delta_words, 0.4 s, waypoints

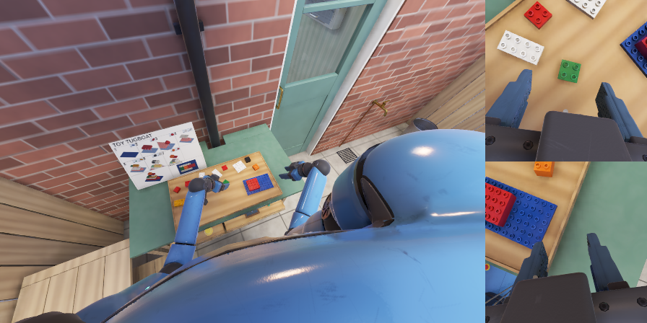R 230 774 428, -45 82 36, 62 0 78, 50. L -122 809 387, 29 82 49, 86 0 -51, 79. Base. Camera 897, 0 84 54, 100 0 0

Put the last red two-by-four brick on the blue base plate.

R up 1 tipaway 0 L left 100 tipaway 1 ccw 25 B500500500
